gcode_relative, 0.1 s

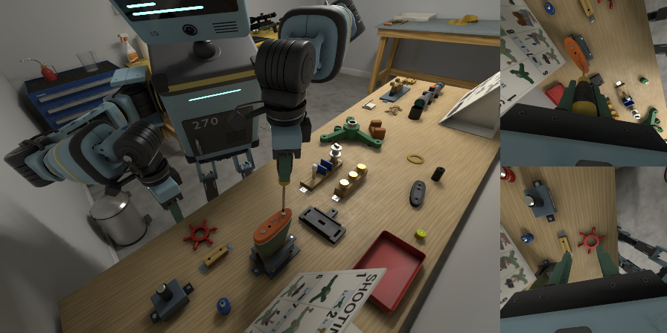R 455 -190 182, -1 0 -100, -90 -43 0, 46. L 541 74 302, 0 -1 -100, -94 33 0, 29. Base. Camera 867 -66 619, -75 16 -65, 28 95 -9

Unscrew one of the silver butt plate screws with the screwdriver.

T2 G91 G1 X0.5 Y0.3 Z0.5 A0.0 B0.0 C-12.2 S0.3
